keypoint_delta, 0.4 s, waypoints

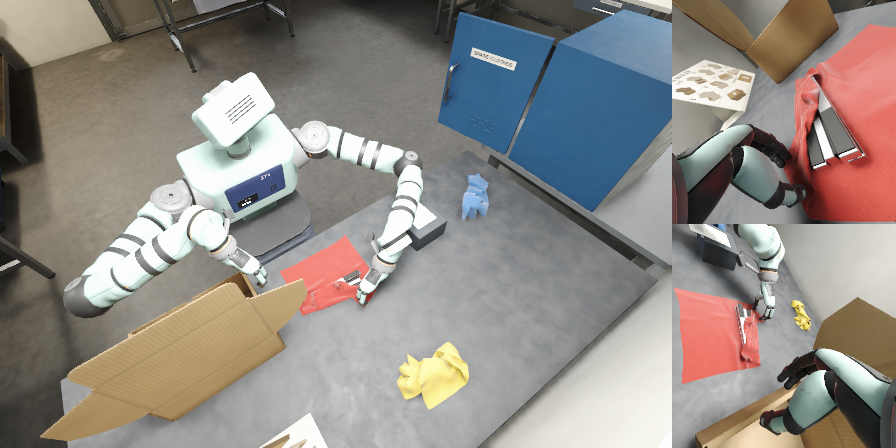R -270 742 414, -15 99 8, 86 17 -47, 40, tips 12 13 105, 18 65 106, 3 65 105. L 26 912 432, -1 100 -1, 64 1 77, 33, tips 12 -16 104, 18 -62 105, 3 -61 106. Base. Camera 925, -6 79 61, 100 7 0

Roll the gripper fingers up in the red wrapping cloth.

R500500499497500503505501499t500500500i500500500m500500500 L501503501490499489508500511t501487497i500509498m500505498 B500500500
